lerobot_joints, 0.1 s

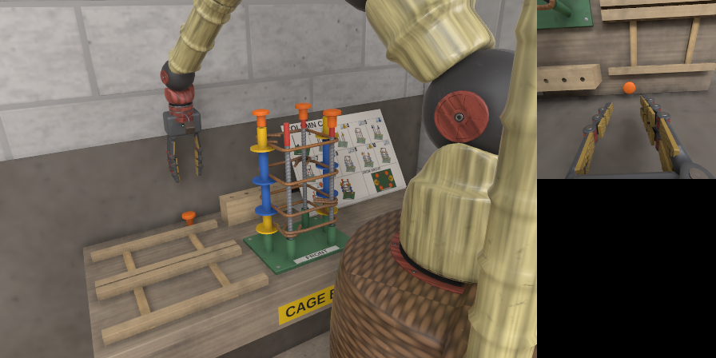R joints 12 40 24 62 -4 44 16, 790 -172 180, 16 -8 -98, 42 91 0, 55. Torso joints 224. Base. Camera -25 481 518, 58 -74 -35, -80 -60 -5
{"j1.pos": 11.9, "j2.pos": 40.2, "j3.pos": 23.8, "j4.pos": 61.8, "j5.pos": -3.6, "j6.pos": 43.7, "j7.pos": 15.6, "grip.pos": 42, "t1.pos": 223.6, "forward.pos": 0.0, "left.pos": 0.0, "turn_left.pos": 0.0}

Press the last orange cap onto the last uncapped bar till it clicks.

{"j1.pos": 11.4, "j2.pos": 46.0, "j3.pos": 24.8, "j4.pos": 58.7, "j5.pos": -4.4, "j6.pos": 39.0, "j7.pos": 17.0, "grip.pos": 42, "t1.pos": 223.6, "forward.pos": 0.0, "left.pos": -0.2, "turn_left.pos": 0.0}
